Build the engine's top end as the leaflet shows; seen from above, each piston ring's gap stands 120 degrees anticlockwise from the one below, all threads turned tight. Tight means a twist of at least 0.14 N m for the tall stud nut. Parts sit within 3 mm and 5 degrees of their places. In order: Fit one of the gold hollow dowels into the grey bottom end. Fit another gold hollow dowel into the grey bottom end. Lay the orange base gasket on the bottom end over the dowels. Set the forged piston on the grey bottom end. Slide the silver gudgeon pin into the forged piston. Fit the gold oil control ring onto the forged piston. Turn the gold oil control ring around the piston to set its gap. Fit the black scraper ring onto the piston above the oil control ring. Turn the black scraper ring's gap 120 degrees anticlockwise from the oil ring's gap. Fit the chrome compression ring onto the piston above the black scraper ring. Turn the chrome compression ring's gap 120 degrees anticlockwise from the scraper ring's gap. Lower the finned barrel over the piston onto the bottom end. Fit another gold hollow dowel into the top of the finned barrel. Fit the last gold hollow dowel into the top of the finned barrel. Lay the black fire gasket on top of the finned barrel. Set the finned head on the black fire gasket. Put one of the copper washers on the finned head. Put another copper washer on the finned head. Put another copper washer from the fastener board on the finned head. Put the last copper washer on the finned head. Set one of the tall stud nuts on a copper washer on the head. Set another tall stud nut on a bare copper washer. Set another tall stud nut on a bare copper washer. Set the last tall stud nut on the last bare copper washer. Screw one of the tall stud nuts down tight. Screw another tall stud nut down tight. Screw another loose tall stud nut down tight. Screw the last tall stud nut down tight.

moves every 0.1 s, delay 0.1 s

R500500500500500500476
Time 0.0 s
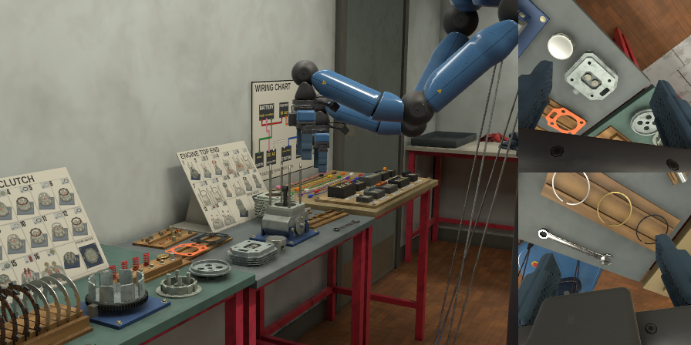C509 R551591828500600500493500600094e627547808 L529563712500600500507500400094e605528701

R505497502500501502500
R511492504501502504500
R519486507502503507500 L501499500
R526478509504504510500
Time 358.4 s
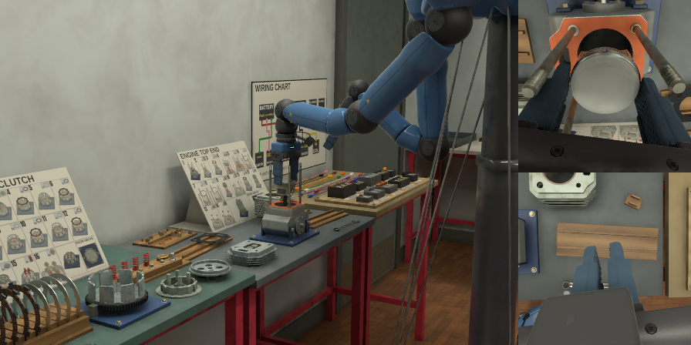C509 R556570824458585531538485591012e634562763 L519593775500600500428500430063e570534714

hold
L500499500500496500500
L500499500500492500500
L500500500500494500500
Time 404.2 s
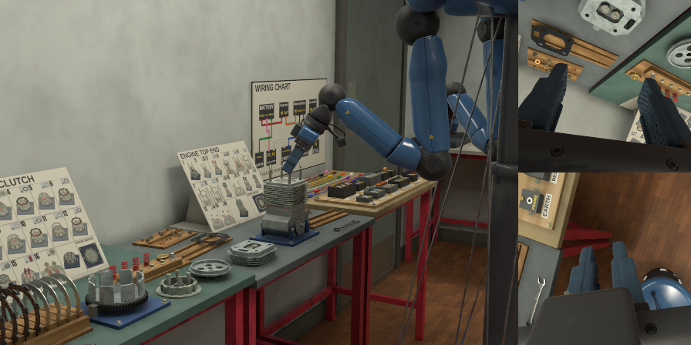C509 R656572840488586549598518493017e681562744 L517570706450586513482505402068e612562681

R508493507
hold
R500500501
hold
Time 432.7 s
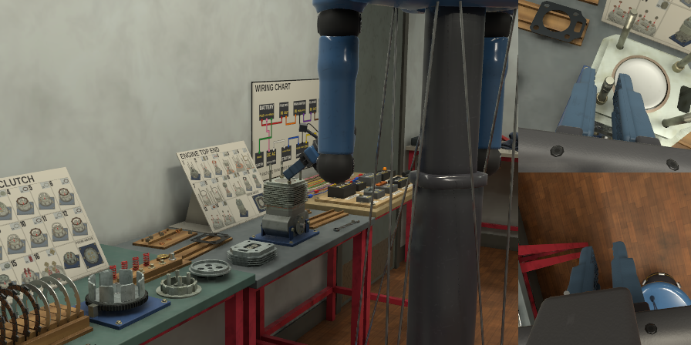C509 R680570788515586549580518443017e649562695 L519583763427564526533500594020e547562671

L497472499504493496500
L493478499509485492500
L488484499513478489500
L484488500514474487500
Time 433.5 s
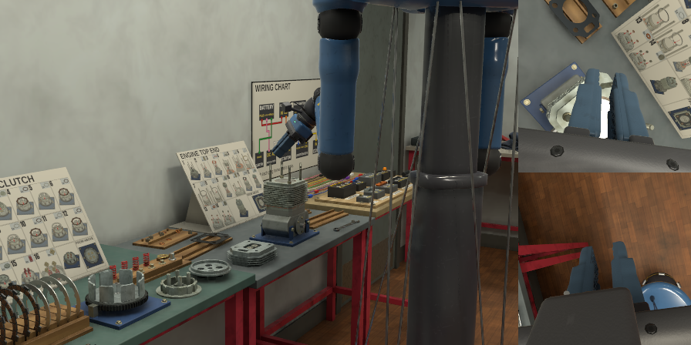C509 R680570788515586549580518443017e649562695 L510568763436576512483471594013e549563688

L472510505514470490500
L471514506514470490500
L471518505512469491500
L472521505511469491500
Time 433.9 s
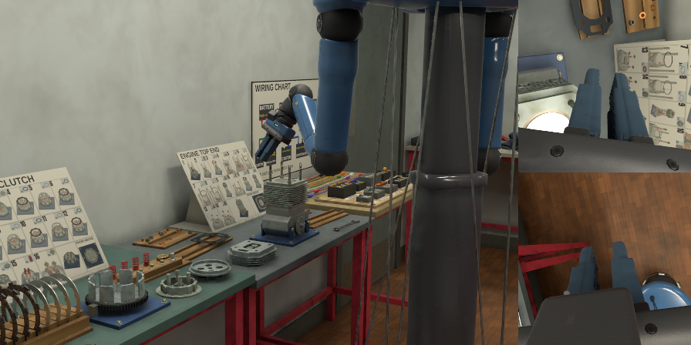C509 R680570788515586549580518443017e649562695 L496573766448585501434459563013e545561698

L473524505511468491500
L473526505511468492500
L474529505510468493500
L476531504509468493500
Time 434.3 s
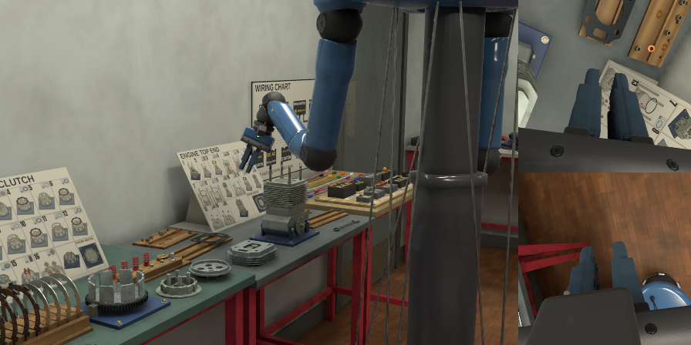C509 R680570788515586549580518443017e649562695 L483584768461592493409463516013e538559705

L478534503509467493500
L479536503509467493500
L482538503508467494500
L484539501507467494500
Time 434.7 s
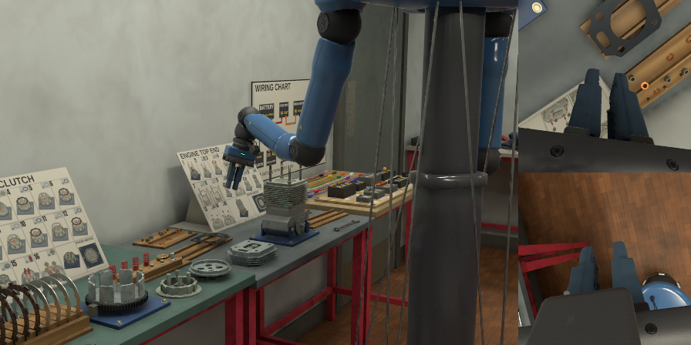C509 R680570788515586549580518443017e649562695 L473599770476597490410474464013e530557710

L487539500506468494500
L490538500505470495500
L493532499504476496500
L496524499503482497500
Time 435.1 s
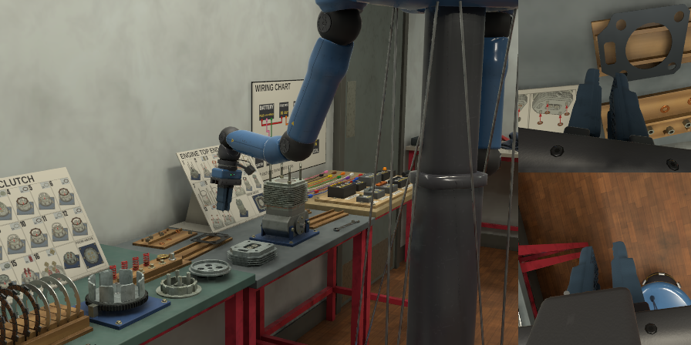C509 R680570788515586549580518443017e649562695 L467617770490599490437486424013e523553714

L497517499502486498500
L499512499501491499500
L500506500501496499500
hold
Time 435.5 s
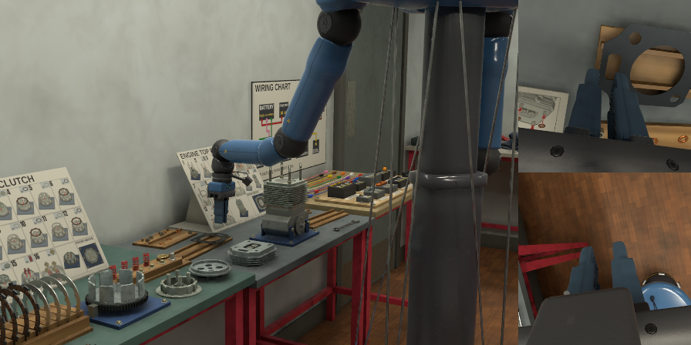C509 R680570788515586549580518443017e649562695 L466626769496600492455491411013e520551715

hold
L500508499500500501500
L500515498
L500516498
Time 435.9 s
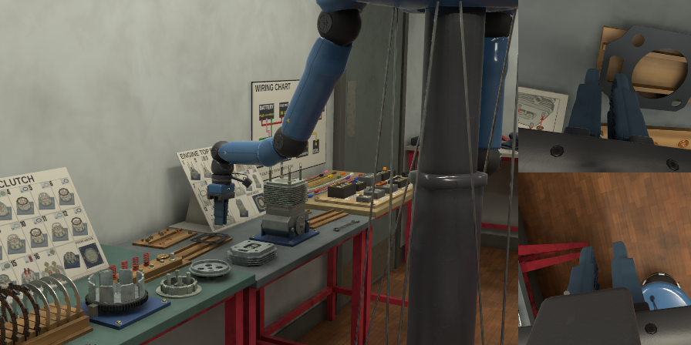C509 R680570788515586549580518443017e649562695 L466628769496600492456491411013e519551715

L500514499500499500500
L500511499
L500507500
L499504500
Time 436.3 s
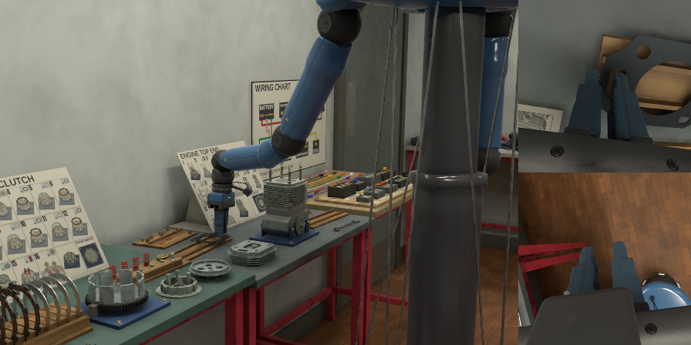C509 R680570788515586549580518443017e649562695 L466634769496600492457491410013e518550716

L500501500
hold
L500500500500500500487
hold
hold
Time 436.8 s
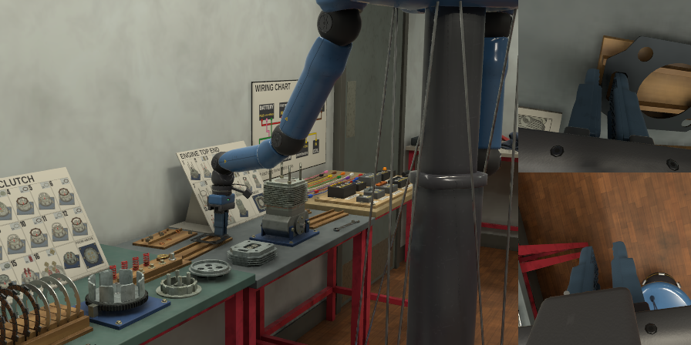C509 R680570788515586549580518443017e649562695 L466635769496600492457491410013e518550717

hold
hold
hold
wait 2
L500488500
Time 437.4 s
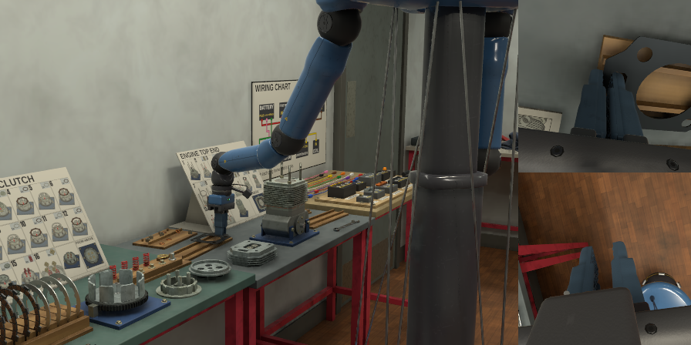C509 R680570788515586549580518443017e649562695 L465635769496600492457491410007e518550717

L501476501
L505466505500501500500
L510459510500502500500
L514455517500503500500
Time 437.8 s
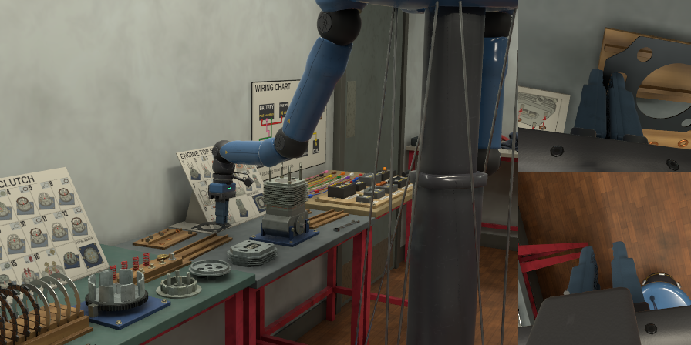C509 R680570788515586549580518443017e649562695 L467624770496600493456491411007e520552715

L518455522499503500500
L522458527499503500500
L524462530500503500500
L527466533500504500500
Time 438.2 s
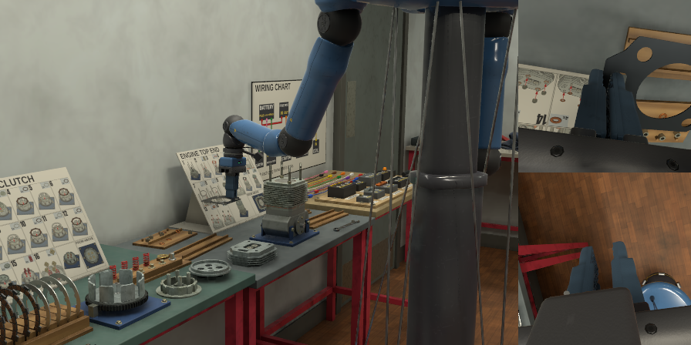C509 R680570788515586549580518443017e649562695 L475604781495600492452491413007e523551718

L530470535500505500500
L533474535500505499500
L535477535500505499500
L536479536500505500500
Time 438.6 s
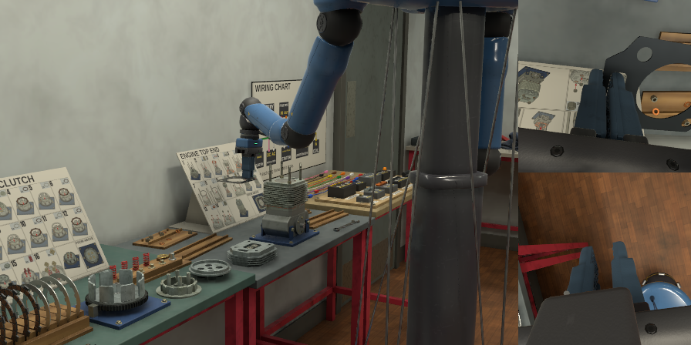C509 R680570788515586549580518443017e649562695 L489591796495600493446491417007e526547728

L537481535500505500500
L539483534500505500500
L540484533500504500500
L542484531500504500500
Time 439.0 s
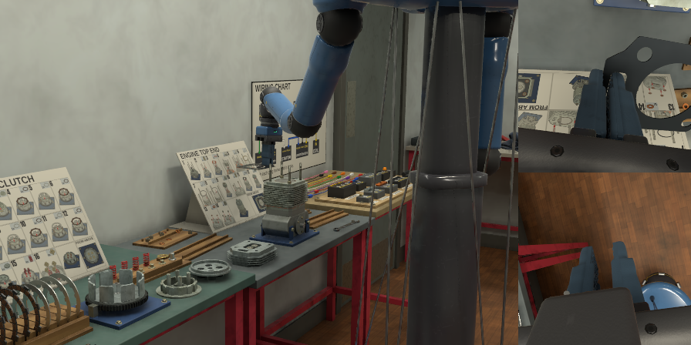C509 R680570788515586549580518443017e649562695 L506584812494600493439490421007e531540739

L543484529501504500500
L545483526501503500500
L546483523500502500500
L545482518
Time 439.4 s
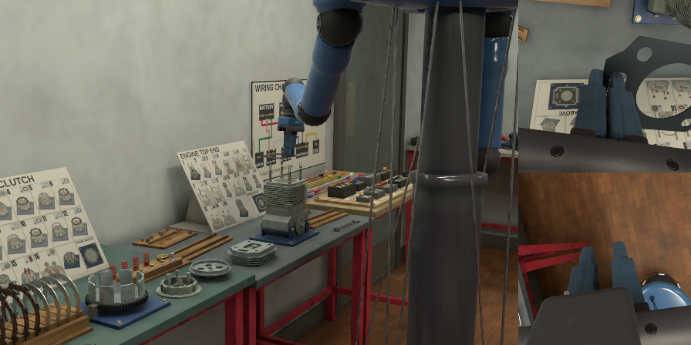C509 R680570788515586549580518443017e649562695 L525576825493600494436491424007e539532749

L542482513500501499500
L532486507
L521490503
L510494501
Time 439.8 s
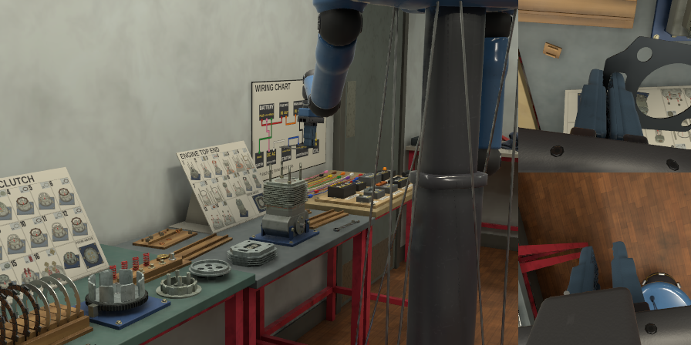C509 R680570788515586549580518443017e649562695 L542570830494600493435491425007e547526755

hold
hold
hold
L500500500 B499499501
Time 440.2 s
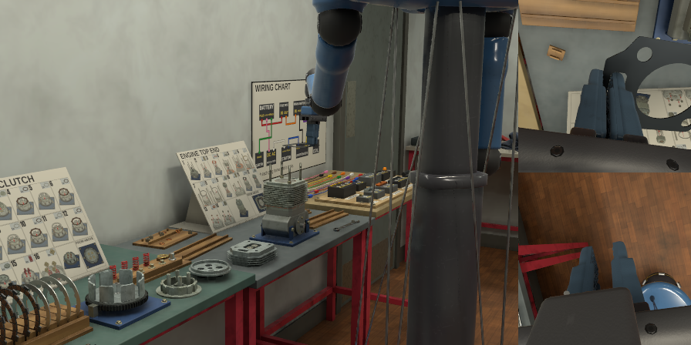C509 R680570788515586549580518443017e649562695 L543569831494600494435491425007e548525756

B491499508
B476500520
B460500533
B451499540
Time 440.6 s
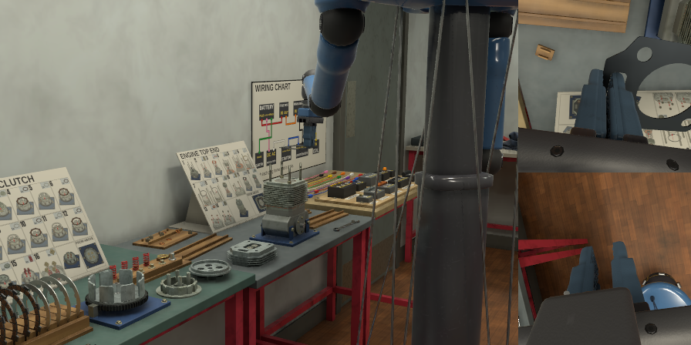C509 R677571787513586549583518446017e650562691 L539570823494600492438490422007e547525750

B449498541
B455499537
B468499527
B486499514
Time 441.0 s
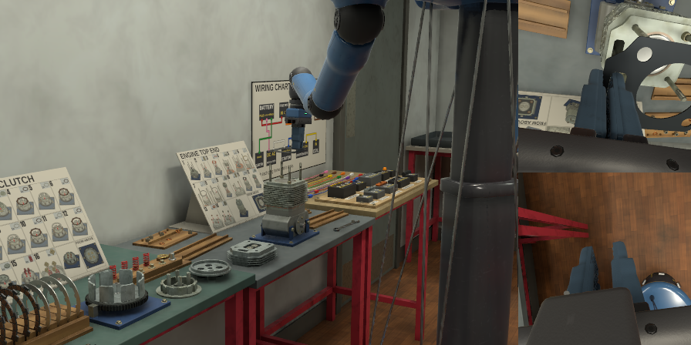C509 R670569771508585552588519456017e654562676 L528568792495600494447492416007e544525721

hold
hold
hold
hold
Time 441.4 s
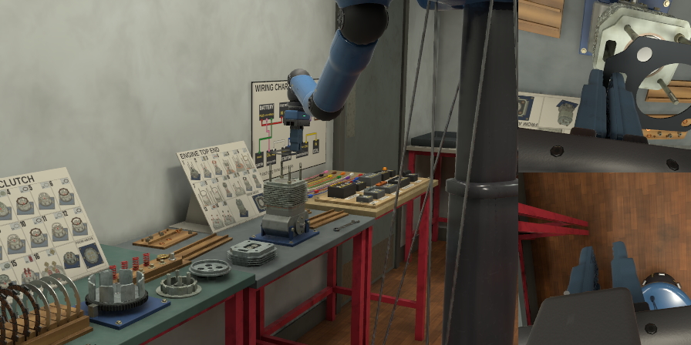C509 R668571773507586551589518458017e655562674 L527570791495600492449491415007e544525716

hold
hold
hold
hold
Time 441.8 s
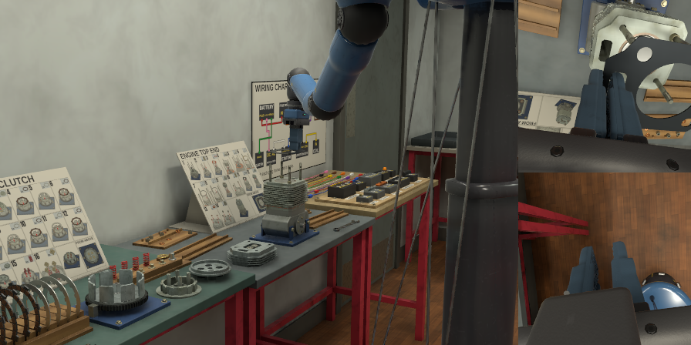C509 R669569770506585551589518458017e655562674 L527568788495600493449491415007e544525716

hold
L498510503
L498516502
L500517500
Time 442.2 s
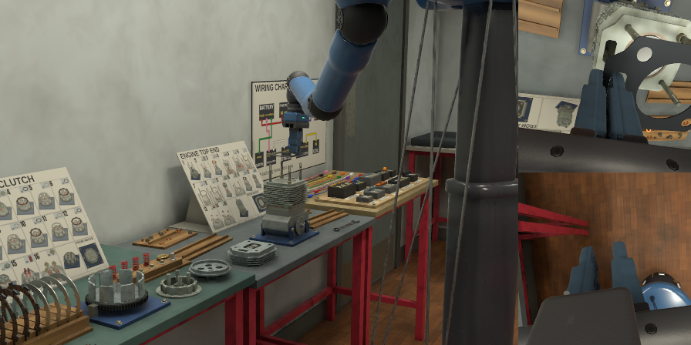C509 R668570772507586551589518458017e655562674 L526572790495600492449491415007e544525716

L501514500
L501509500
hold
hold
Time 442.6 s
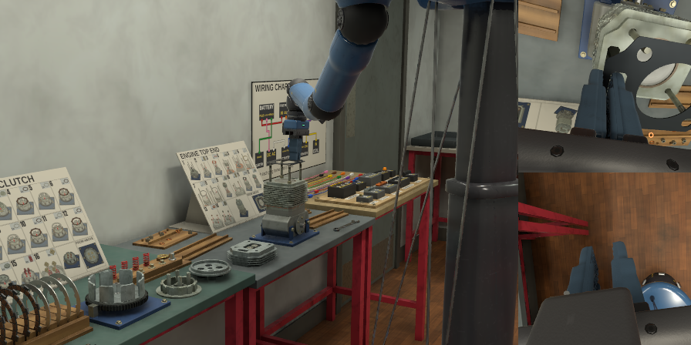C509 R668570771507586551589518458017e655562674 L526577790495600493449491415007e544525716

hold
hold
hold
L500498498
